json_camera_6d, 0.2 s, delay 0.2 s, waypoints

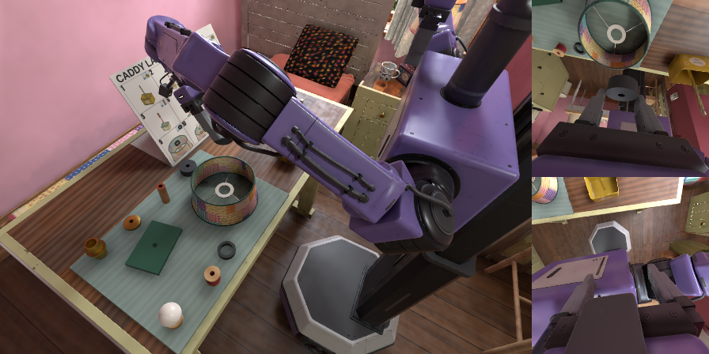R 328 -279 605, -5 64 77, 46 -67 58, 94. L -99 -115 650, 48 76 44, 50 -65 57, 51. Base. Camera 1436, 5 -64 -77
{"right": {"position": [0.328, -0.279, 0.605], "rotation": [-0.886, -0.384, 0.259, 0.460, -0.668, 0.584], "gripper": 0.094}, "left": {"position": [-0.099, -0.115, 0.650], "rotation": [-0.720, 0.055, 0.692, 0.502, -0.647, 0.573], "gripper": 0.051}, "base": [0.000, 0.000, 0.000]}

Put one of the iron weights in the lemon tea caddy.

{"right": {"position": [0.327, -0.278, 0.604], "rotation": [-0.887, -0.383, 0.259, 0.460, -0.668, 0.585], "gripper": 0.094}, "left": {"position": [-0.008, -0.211, 0.693], "rotation": [-0.723, 0.059, 0.689, 0.492, -0.655, 0.573], "gripper": 0.039}, "base": [0.000, 0.000, 0.000]}
